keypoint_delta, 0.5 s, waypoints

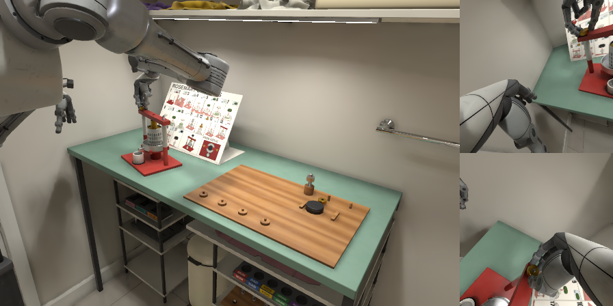R -340 306 1207, 0 100 -2, -63 2 77, 17, tips 16 34 133, 26 69 135, 6 66 134, -11 44 65. L -570 338 1029, 0 100 0, 17 0 -99, 104, tips 9 10 133, 25 -112 135, 6 -113 135, -11 -113 131. Base. Camera 1370, 1 38 92, 100 -3 0

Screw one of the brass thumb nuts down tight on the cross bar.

R497500498471500511527499498t500514496i497491497m500497499r500501496 L500500500500500500500500500 B500501500
